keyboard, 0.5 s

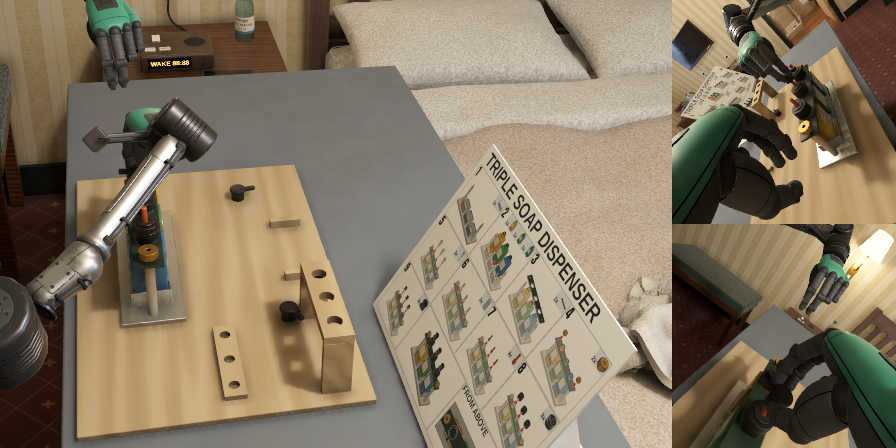R -249 718 1168, -21 94 29, -33 -34 88, 17, tips 15 32 123, 24 62 125, 6 65 125, -10 43 56, -22 42 51. L -328 700 1418, 18 96 -23, -37 28 89, 20, tips 15 -29 125, 24 -64 125, 6 -64 126, -10 -40 66, -21 -39 59. Base. Camera 902, 2 56 82, 100 -4 0

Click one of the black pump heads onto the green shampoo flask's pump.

R> a1 f12 x15 L> x1
